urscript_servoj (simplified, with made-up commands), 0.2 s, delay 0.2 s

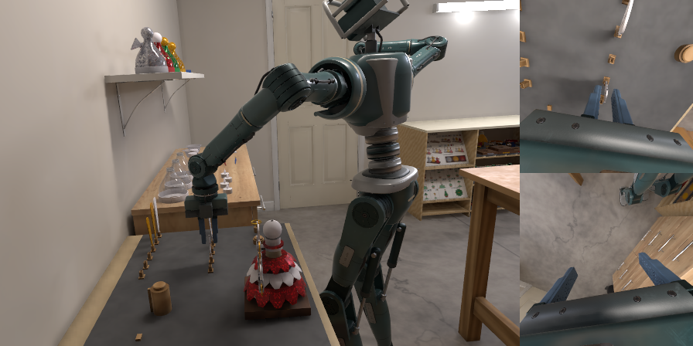R joints 42 119 -24 130 -60 92 -156, 248 -397 1186, 0 0 -100, 0 100 0, 110. L joints 66 105 -105 96 -87 51 -56, 219 597 881, 1 0 -100, -71 -71 -1, 20. Torso joints 481. Base. Camera -484 1193 1306, 63 -73 -26, -77 -64 -5
right: servoj([0.7278, 2.0829, -0.4201, 2.2684, -1.0477, 1.5970, -2.7211])
right: rq_move(0)
left: servoj([1.1539, 1.8357, -1.8370, 1.6799, -1.5229, 0.8857, -0.9745])
left: rq_move(209)
set_torso([0.481])
set_base([0.000, 0.000, 0.0000])

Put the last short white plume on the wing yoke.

left: rq_move(255)
set_base([0.000, 0.000, 0.0001])
